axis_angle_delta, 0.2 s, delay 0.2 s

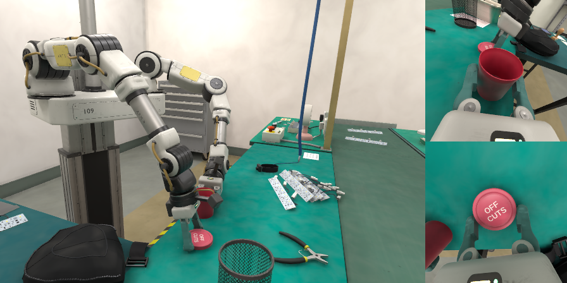R 577 -54 14, 21 12 -97, 50 -86 1, 67. L 502 57 38, 49 -84 -23, -87 -50 0, 59. Camera 981 -436 403, -65 71 -26, 73 68 4

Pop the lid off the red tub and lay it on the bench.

right position: 0.0 0.0 -0.1; rotation: -0.94 -0.32 -0.08 0.2; gripper: 7.2
left position: 0.0 -0.1 0.0; rotation: 0.91 -0.35 -0.20 0.1; gripper: 7.2
